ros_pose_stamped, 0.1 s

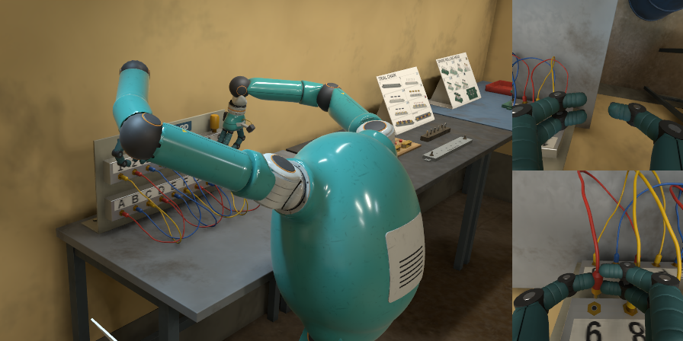R 553 -180 180, 14 0 -99, -7 100 -1, 4, tips 0 -12 129, 12 10 130, -12 10 131. L 412 335 304, 4 2 -100, -15 99 1, 24, tips 0 21 129, 12 -20 130, -12 -20 131. Base. Camera -754 1231 861, 60 -71 -36, -75 -66 5
right_pose: {position: {x: 0.5527, y: -0.1798, z: 0.1801}, orientation: {x: -0.037, y: 0.997, z: 0.000, w: 0.071}}
right_gripper: {position: 0.0045}
right_thumb: {thumb_x: 0.0000, thumb_y: -0.0118, thumb_z: 0.1291}
right_index: {index_x: 0.0115, index_y: 0.0097, index_z: 0.1300}
right_middle: {middle_x: -0.0115, middle_y: 0.0098, middle_z: 0.1309}
left_pose: {position: {x: 0.4115, y: 0.3355, z: 0.3041}, orientation: {x: -0.073, y: 0.997, z: 0.008, w: 0.018}}
left_gripper: {position: 0.0237}
left_thumb: {thumb_x: 0.0000, thumb_y: 0.0208, thumb_z: 0.1295}
left_index: {index_x: 0.0115, index_y: -0.0201, index_z: 0.1305}
left_middle: {middle_x: -0.0115, middle_y: -0.0198, middle_z: 0.1306}
base: {forward: 0.0000, left: 0.0000, turn_left: 0.000}

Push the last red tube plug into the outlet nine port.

right_pose: {position: {x: 0.5679, y: -0.1836, z: 0.1791}, orientation: {x: -0.065, y: 0.996, z: 0.001, w: 0.058}}
right_gripper: {position: 0.0000}
right_thumb: {thumb_x: 0.0000, thumb_y: 0.0022, thumb_z: 0.1200}
right_index: {index_x: 0.0115, index_y: -0.0012, index_z: 0.1239}
right_middle: {middle_x: -0.0115, middle_y: -0.0033, middle_z: 0.1241}
left_pose: {position: {x: 0.4116, y: 0.3355, z: 0.3040}, orientation: {x: -0.073, y: 0.997, z: 0.008, w: 0.018}}
left_thumb: {thumb_x: 0.0000, thumb_y: 0.0210, thumb_z: 0.1295}
left_index: {index_x: 0.0115, index_y: -0.0197, index_z: 0.1302}
left_middle: {middle_x: -0.0115, middle_y: -0.0193, middle_z: 0.1306}
